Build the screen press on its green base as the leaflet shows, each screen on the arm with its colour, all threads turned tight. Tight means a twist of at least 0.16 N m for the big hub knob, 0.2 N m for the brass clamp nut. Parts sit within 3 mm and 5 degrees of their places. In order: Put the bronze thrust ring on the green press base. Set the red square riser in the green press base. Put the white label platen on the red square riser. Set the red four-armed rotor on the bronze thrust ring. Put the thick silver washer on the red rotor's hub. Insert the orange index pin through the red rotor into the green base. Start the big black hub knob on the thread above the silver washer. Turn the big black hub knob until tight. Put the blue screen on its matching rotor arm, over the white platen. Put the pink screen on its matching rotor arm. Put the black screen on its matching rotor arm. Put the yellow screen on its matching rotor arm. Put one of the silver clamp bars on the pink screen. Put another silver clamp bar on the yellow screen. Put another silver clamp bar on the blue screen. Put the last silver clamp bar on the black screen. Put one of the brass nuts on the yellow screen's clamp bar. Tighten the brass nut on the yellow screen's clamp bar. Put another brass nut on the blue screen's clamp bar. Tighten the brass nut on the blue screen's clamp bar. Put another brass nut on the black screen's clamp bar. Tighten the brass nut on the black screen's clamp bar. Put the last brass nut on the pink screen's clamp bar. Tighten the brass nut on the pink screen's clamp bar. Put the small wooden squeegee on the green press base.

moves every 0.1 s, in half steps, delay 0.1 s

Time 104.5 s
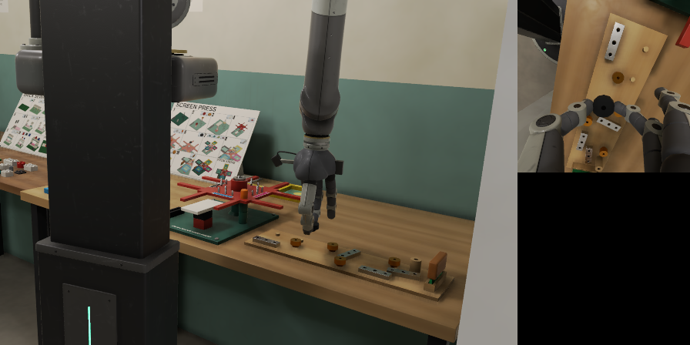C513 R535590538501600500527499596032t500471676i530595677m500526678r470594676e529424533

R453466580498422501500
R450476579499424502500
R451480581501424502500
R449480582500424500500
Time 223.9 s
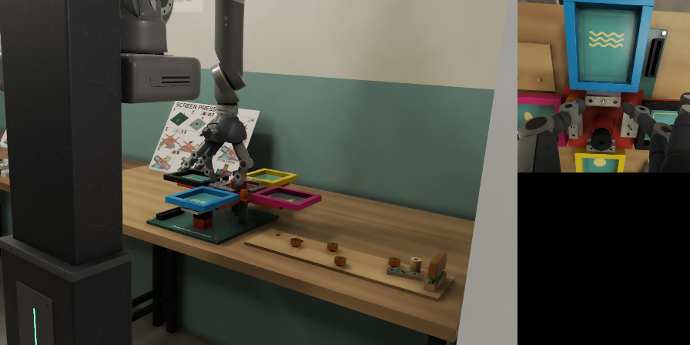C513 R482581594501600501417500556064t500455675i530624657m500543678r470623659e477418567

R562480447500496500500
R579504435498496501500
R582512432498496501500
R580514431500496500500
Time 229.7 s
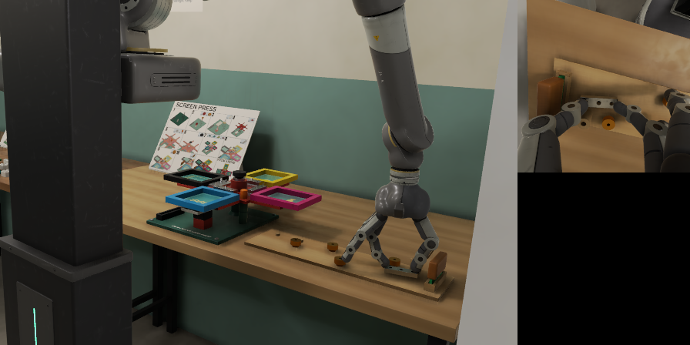C513 R582603511503600499408504538044t500460676i530607670m500527678r470606670e536449488

R500476500t500511498i500493504m500485495r500493504
R500484500i500494503m500484495r500493504
R500494500i500495503r500494503
hold
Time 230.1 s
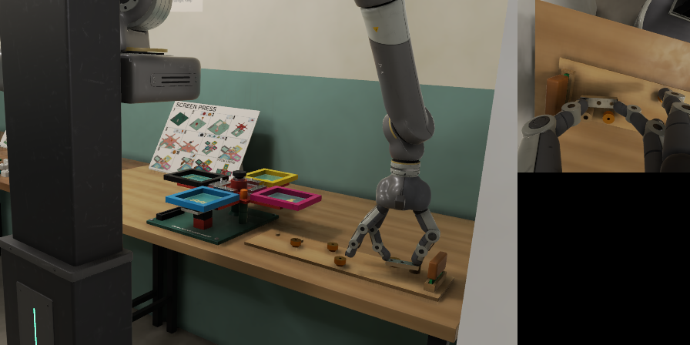C513 R582599511503600499408504538044t500460676i530599674m500527678r470599674e535446488

Ri500497501r500497501
R498494501
R498462501500508500500
R495428506501518502500
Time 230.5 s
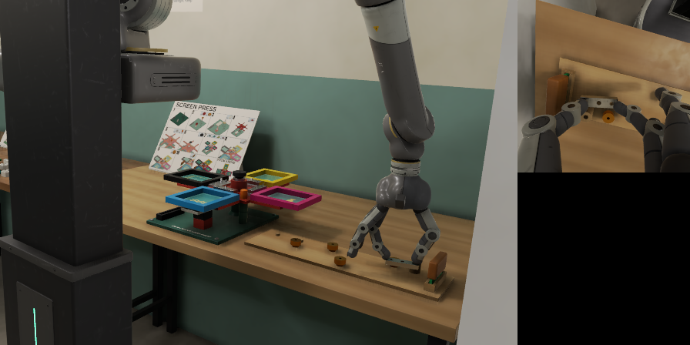C513 R582598511503600499408503539044t500460676i530595676m500527678r470595676e535445487

R479414523501526502500
R460422543500530500500
R443446562500532500500
R432470574501532502500
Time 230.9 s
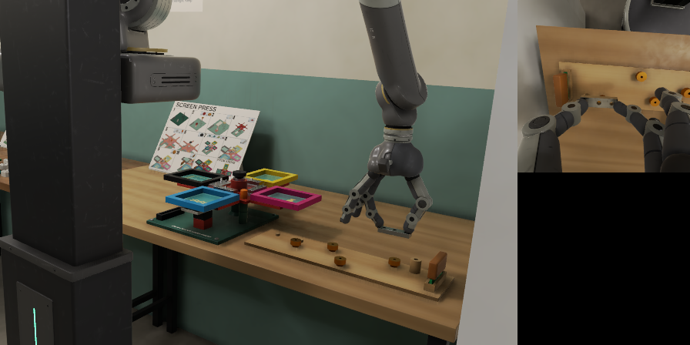C513 R576581518503600499418503557044t500460676i530595676m500527678r470595676e529430491

R426484576501532502500
R427488577501532502500
R425488580499532502500
R425488580501532502500
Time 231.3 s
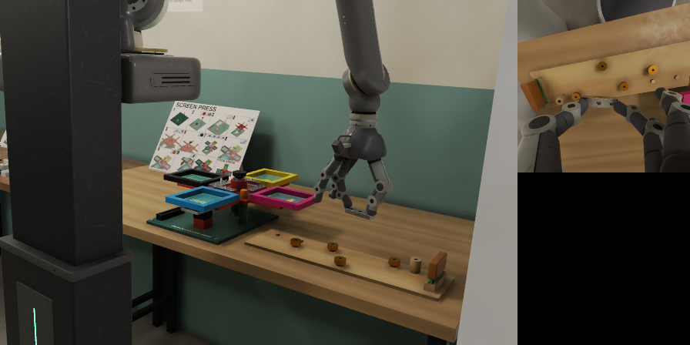C513 R560577535502600499435502576044t500460676i530595676m500527678r470595676e523421506

R425488578501532502500
R426490576501532502500
R427488577501532502500
R427488577501532502500
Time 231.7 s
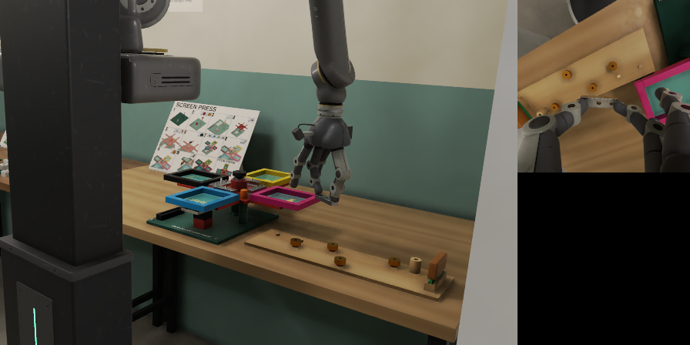C513 R543575552501600499456502590044t500460676i530595676m500527678r470595676e515416523

R427488579500532500500
R425490578500530500500
R425490578500530500500
R427488577500532500500
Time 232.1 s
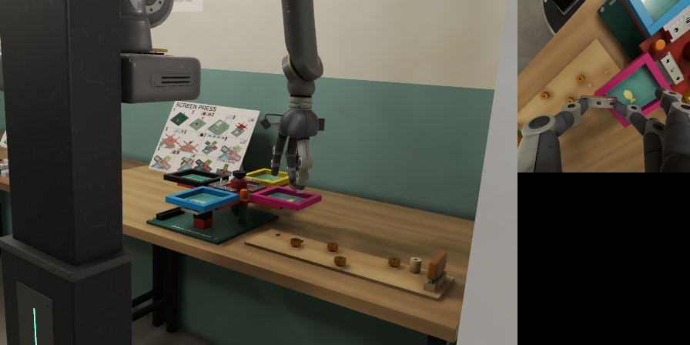C513 R526573569500600499480501598044t500460676i530595676m500527678r470595676e504413538

R427488577502532499500
R425488578502532501500e433494557
R425488578501532502500e433496555
R427488579500532500500e435498548
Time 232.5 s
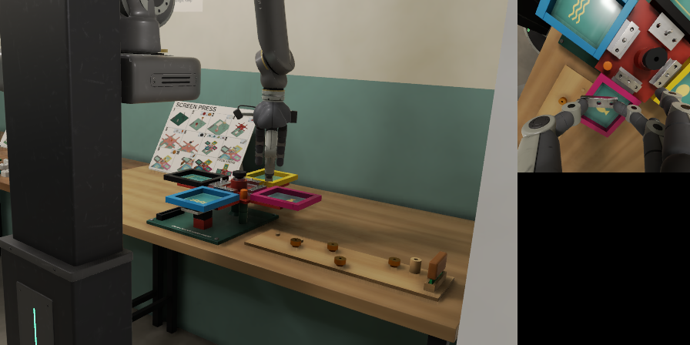C513 R510570586500600499505501600044t500460676i530595676m500527678r470595676e490411551

R427488579502532499500e436500544
R426490576502530499500e434502540
R427490577502530499500e433506540
R427496577500532500500e434512540
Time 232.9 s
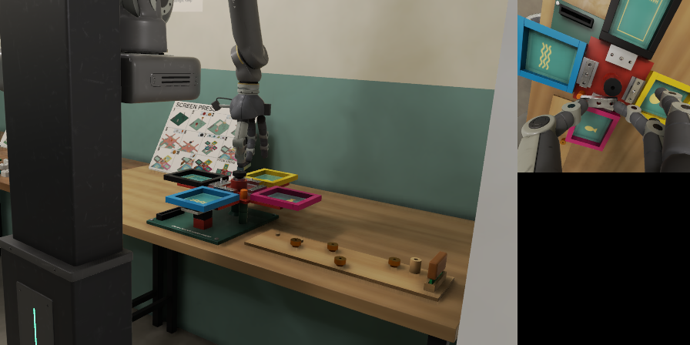C513 R493568604500600500530500595044t500460676i530595676m500527678r470595676e475411562

R435518569500532500500
R445540555502528499500
R470548534502520499500
R491546511502512499500
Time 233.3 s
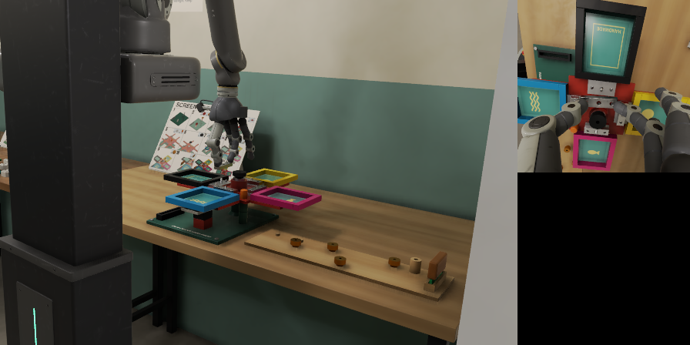C513 R479573618500600500551500586044t500460676i530595676m500527678r470595676e462417571

R500528500
hold
hold
R501498498500500500500
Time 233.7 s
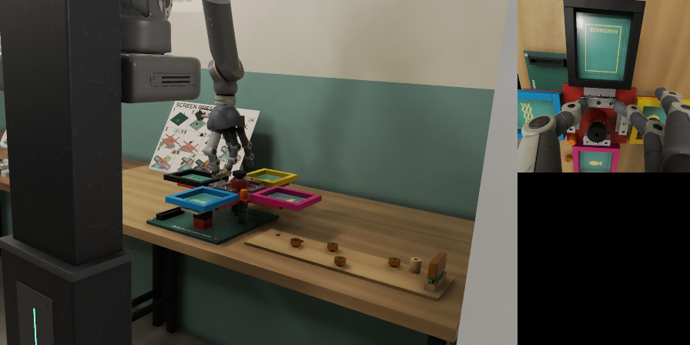C513 R479578618501600500554499584044t500460676i530595676m500527678r470595676e461422575

hold
R502500499500502500500
R500502500500504500500
R500506500498504501500
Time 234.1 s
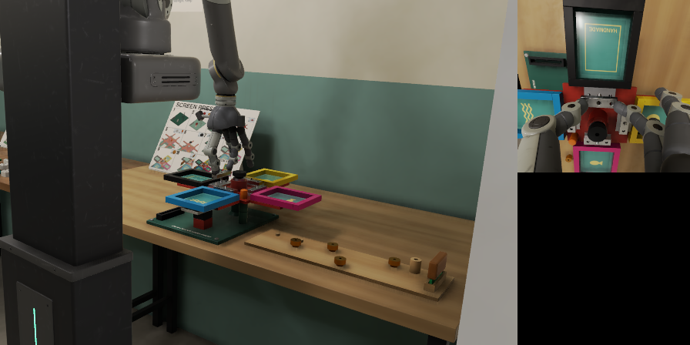C513 R479578618501600500555499583044t500460676i530595676m500527678r470595676e462422575

R500508500498504501500
R502510501
R500510500
R500510500
